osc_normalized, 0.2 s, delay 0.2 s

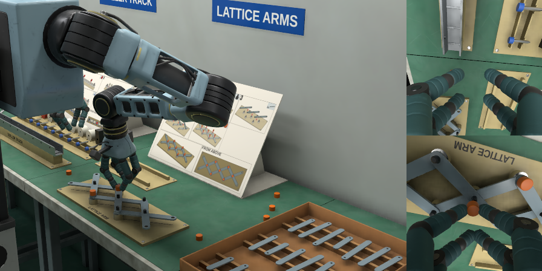R 274 -11 71, 13 4 -99, -25 97 1, 11, tips 19 -15 130, 19 12 131, -19 6 130, -19 -6 130. L 328 335 131, 2 -14 -99, 100 9 0, 23, tips 19 20 131, 19 -20 131, -19 -20 132, -19 20 131. Base. Camera -491 -1167 662, 63 70 -32, 74 -67 1

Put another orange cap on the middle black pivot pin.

[-0.001, -0.001, -0.035, 0.000, 0.000, 0.000, 1.00, 0.000, 0.000, 0.000, 0.000, 0.000, 0.000, 0.000, 0.000, 0.000, 0.000, 0.000, 0.000, 0.000, 0.000, 0.000, 0.000, 0.000, 0.000, 0.58, 0.000, 0.000, 0.000, 0.000, 0.000, 0.000, 0.000, 0.000, 0.000, 0.000, 0.000, 0.000, 0.000, 0.000, 0.000]
